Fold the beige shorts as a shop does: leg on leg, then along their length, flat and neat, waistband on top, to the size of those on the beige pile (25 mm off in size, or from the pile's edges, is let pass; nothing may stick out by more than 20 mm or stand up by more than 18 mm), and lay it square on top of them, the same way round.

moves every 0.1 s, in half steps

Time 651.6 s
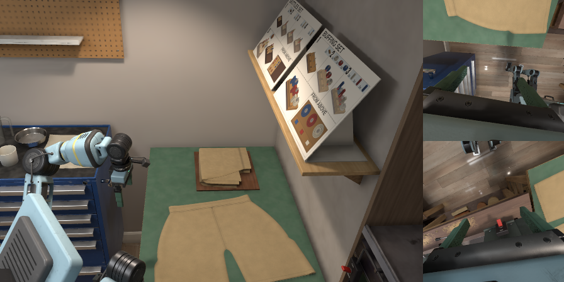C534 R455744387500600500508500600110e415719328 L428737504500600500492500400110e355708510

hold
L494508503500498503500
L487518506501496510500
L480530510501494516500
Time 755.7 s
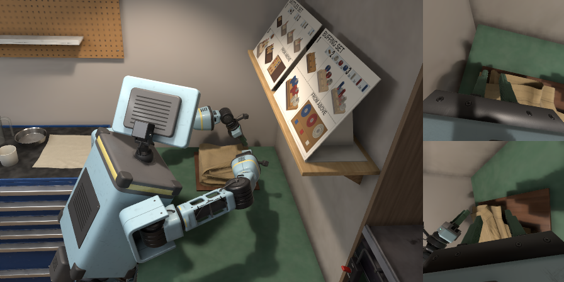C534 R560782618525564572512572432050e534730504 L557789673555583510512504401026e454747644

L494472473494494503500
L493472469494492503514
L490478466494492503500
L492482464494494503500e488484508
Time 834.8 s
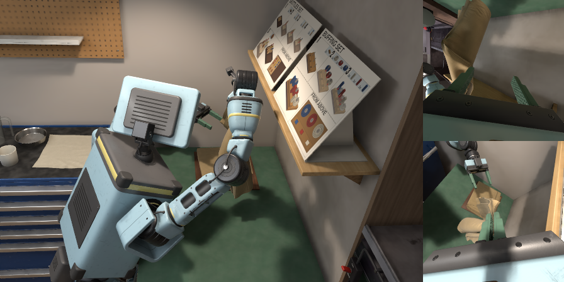C534 R531673573497574567566451557005e522687482 L514727621581521445556500583075e398742662

L495490491500500497460
L494484487500500497460
L491480481500502497462
L490478477502502496500
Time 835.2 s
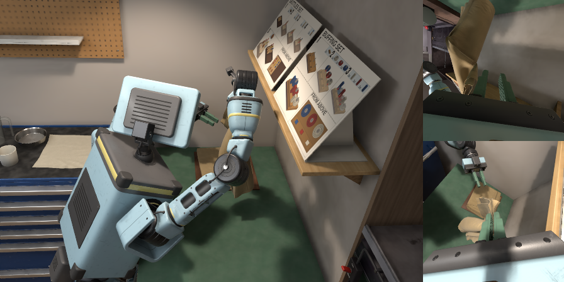C534 R531673573497574567566451557005e522687482 L513724618581519445556498583017e398741662

L487474474502502496500
L487472471502504496500
L489472470503504494500
L492474467502504493500
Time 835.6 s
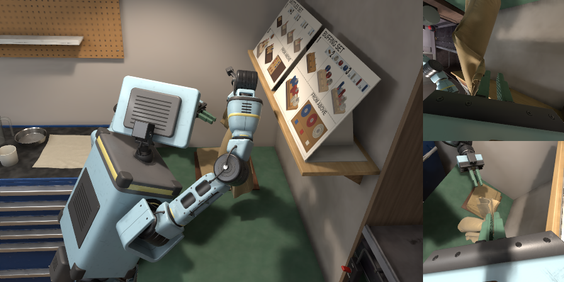C534 R531673573497574567566451557005e522687482 L510718612581517443558495581015e398739662

L493474466502504493500
L495474467502504493500
L496476469502504493500
L499480472502502493500
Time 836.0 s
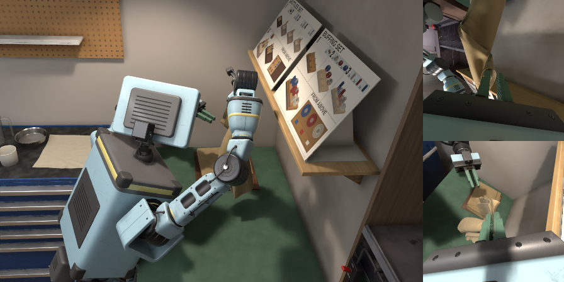C534 R531673573497574567566451557005e522687482 L509713605580514441560491580015e400738662

L500484473503502494500
L503486476502504496500
L504488478500504494500
L505490482
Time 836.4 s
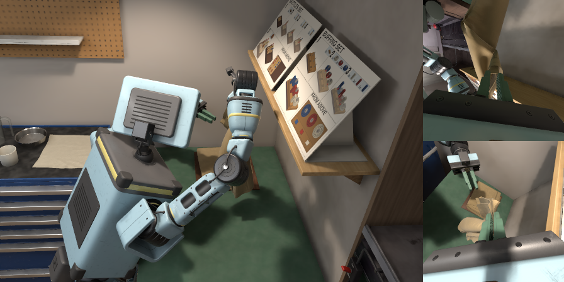C534 R531673573497574567566451557005e522687482 L510710600579511440561487578015e404737662

L504494486500502497500
L503496489500502497500
L503498492
L502498496501500499500
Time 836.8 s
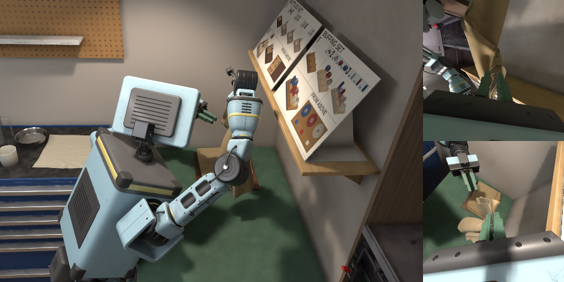C534 R531673573497574567566451557005e522687482 L511709597579510439562486578015e406736662

hold
hold
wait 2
L504500499500500500491
L509500498
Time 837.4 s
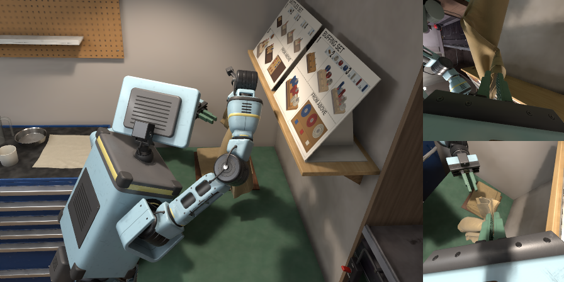C534 R531673573497574567566451557005e522687482 L511709597579510439561486578007e406736662

L513500496
L514498495
L514498495
L514498495
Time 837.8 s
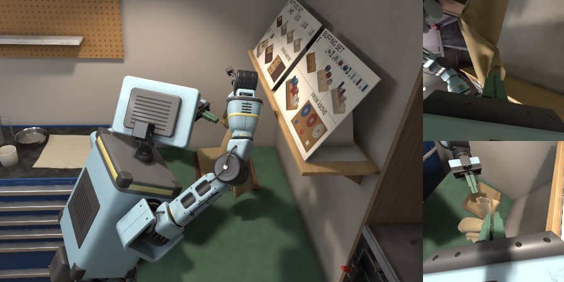C534 R531673573497574567566451557005e522687482 L514709597579510439562486578002e409736661

L512498495
L510498496e506494500
L509500498e509492498
L507500496e507494499
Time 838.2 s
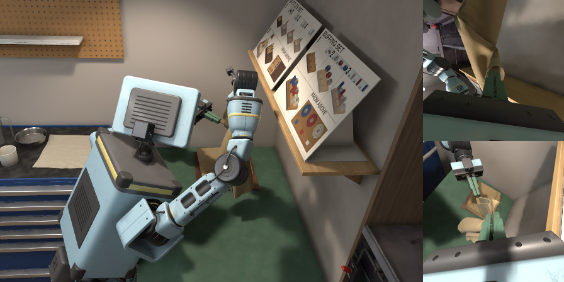C534 R531673573497574567566451557005e522687482 L517708596579510439561486578002e412735661

L509502495
L509502495
L509500495
L509500495
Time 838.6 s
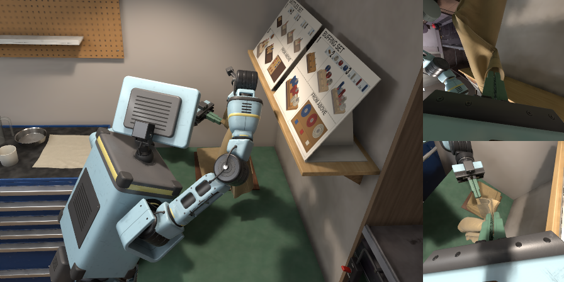C534 R531673573497574567566451557005e522687482 L518709595579510439562486578002e414734661

L510500493
L512500492
L513500494
L512502495
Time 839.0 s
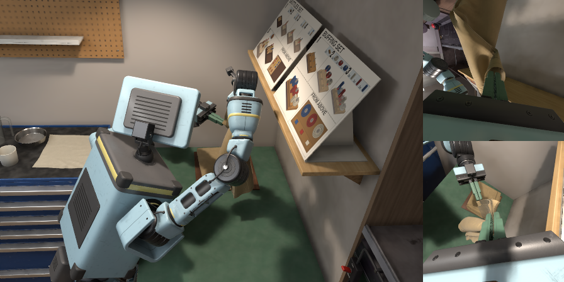C534 R531673573497574567566451557005e522687482 L521709593579510439562486578002e417734660

L510502493
L512502492
L512500492
L510500493
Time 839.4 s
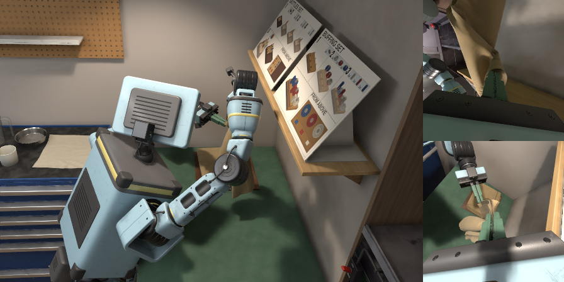C534 R531673573497574567566451557005e522687482 L523709592579510439562486578002e419733660

L512500495
L512500495
L509500495
L509502495
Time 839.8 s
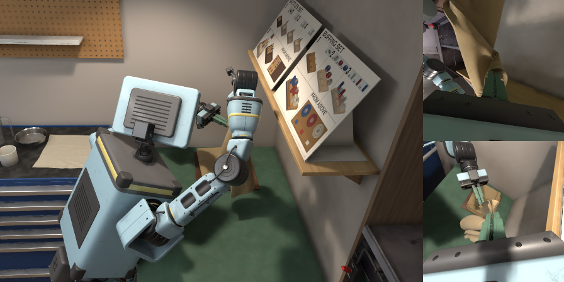C534 R531673573497574567566451557005e522687482 L526709590579510439561486578002e422733659

L507502496
L506500495
hold
hold
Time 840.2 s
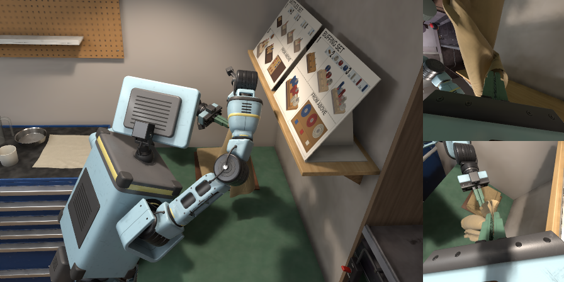C534 R531673573497574567566451557005e522687482 L527709589579510439562486578002e423733659

hold
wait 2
L503500500
L506500497499500501500
L506500495
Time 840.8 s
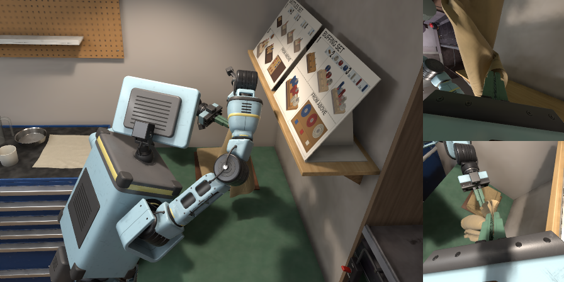C534 R531673573497574567566451557005e522687482 L528710589579510439562486578002e424733659

L507500493499500501500
L509500495497500503500
L510500493
L509500492497500503500e506486497
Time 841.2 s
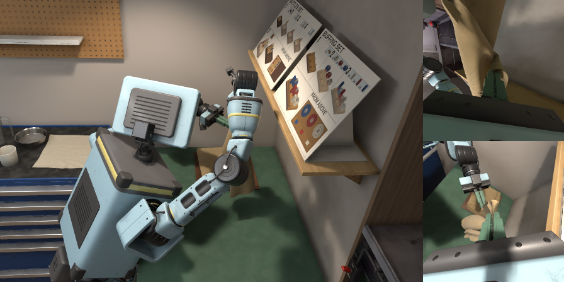C534 R531673573497574567566451557005e522687482 L530710588579511439562489578002e426732658

L509500492e501478499
L510500493499500501500e500476494
L510502493497500503500e500480497
L509502495e502478496
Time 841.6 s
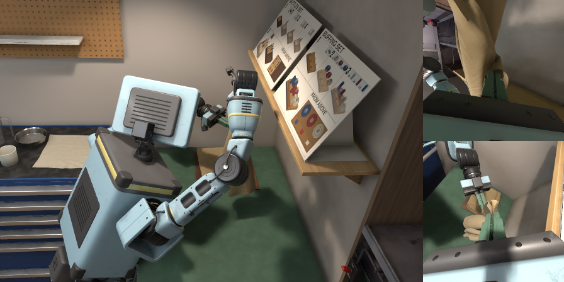C534 R531673573497574567566451557005e522687482 L532710587579511439562491578002e427727657

L509500495499498501500e500480497
L506498495e504486496
L503502494499500501500e503492497
L503502497e501496499
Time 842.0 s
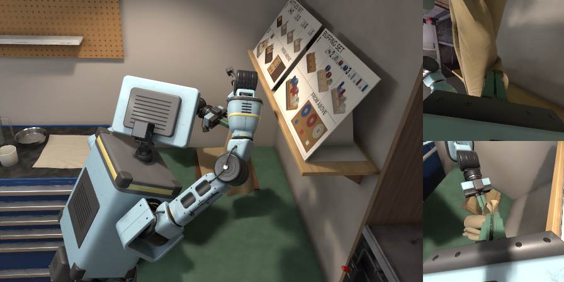C534 R531673573497574567566451557005e522687482 L533710585579510439561493579002e427724657

Le501496499
hold
hold
hold
